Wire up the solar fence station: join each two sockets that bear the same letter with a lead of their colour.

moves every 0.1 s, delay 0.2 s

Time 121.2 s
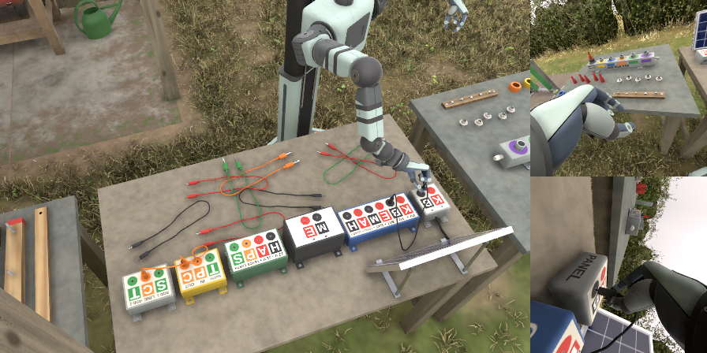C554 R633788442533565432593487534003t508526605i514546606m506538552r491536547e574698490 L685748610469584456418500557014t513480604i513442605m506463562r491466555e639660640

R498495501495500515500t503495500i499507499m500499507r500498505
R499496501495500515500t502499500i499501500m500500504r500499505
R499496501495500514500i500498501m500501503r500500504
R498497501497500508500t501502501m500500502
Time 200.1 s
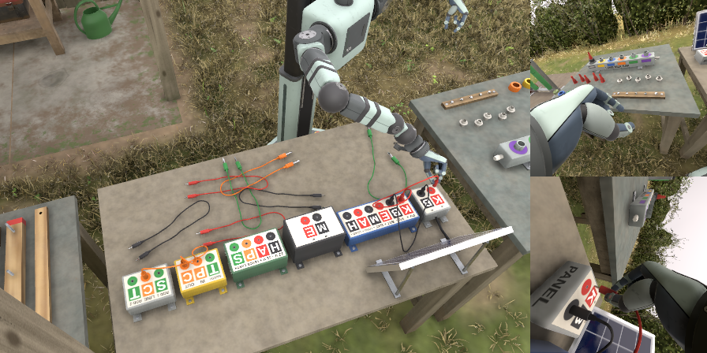C554 R642784445515571431599494515001t515529604i513548605m506538553r492536547e549715475 L685748611469584456418500557014t513480604i513442605m506463562r491466555e638660640

hold
hold
R499502500499500502500
R499503500497500505500
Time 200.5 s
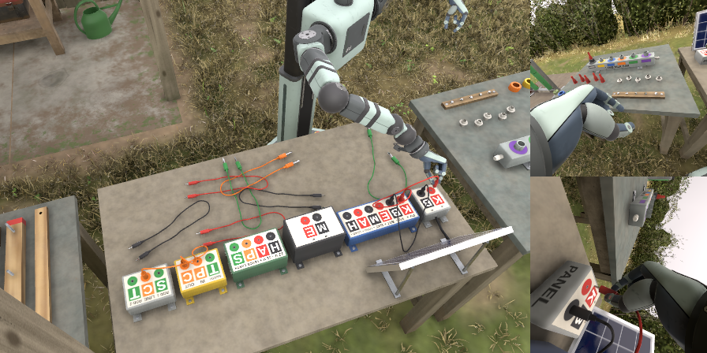C554 R642784445515571431599493515002t515529604i513549605m506538552r492536547e549716475 L685748611469584456418500557014t513480604i513442605m506463562r491466555e638660640

R499504501496500506500
R499503501496500505500
R498502500498500503500
hold
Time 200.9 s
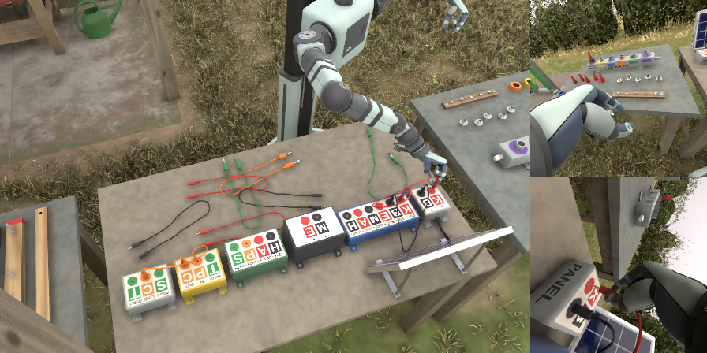C554 R642785445511569428599500515002t515529604i513549605m506538552r492536547e552715476 L685748611469584456418500557014t513480604i513442605m506463562r491466555e638660640

hold
hold
hold
hold
